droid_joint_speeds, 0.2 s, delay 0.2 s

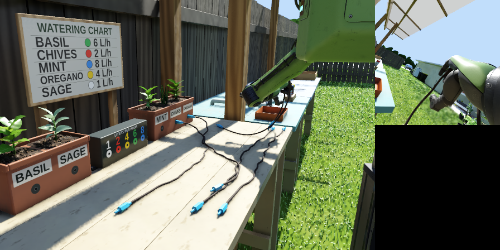R joints -34 64 68 -107 138, 38 -763 162, -55 -63 -54, -45 -32 83, 39, tips 15 9 115, 16 83 117, 6 44 75, -10 40 67. Torso joints 816. Base. Camera 219 554 370, 18 -95 -26, -98 -19 0

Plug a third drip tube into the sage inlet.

[-0.04, 0.01, -0.01, 0.02, 0.04, 0.59, 0.000, 0.000, 0.000, 0.000, 0.000, 0.000, 0.000, 0.000, 0.000, 0.000, 0.000, 0.000, 0.000, 0.004, 0.000, 0.01]
